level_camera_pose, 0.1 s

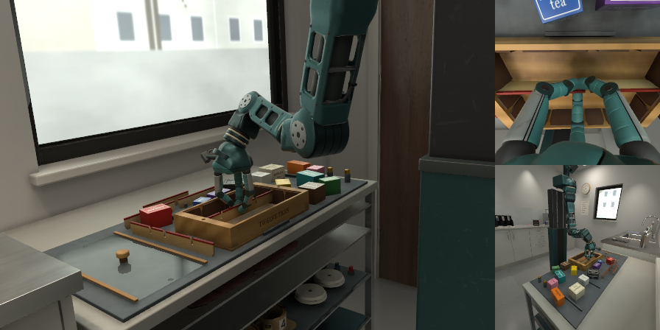R -44 336 1010, 4 100 -1, 93 -4 35, 0, tips 0 -6 151, 6 3 151, -10 6 153. Base. Camera 381, -1 22 97, 100 6 0
R489584502504600499593496535000t500500500i500500500m500500500 B500500500

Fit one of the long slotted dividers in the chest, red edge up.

R489586502504600499593496535034t500524482i470483473m534480470
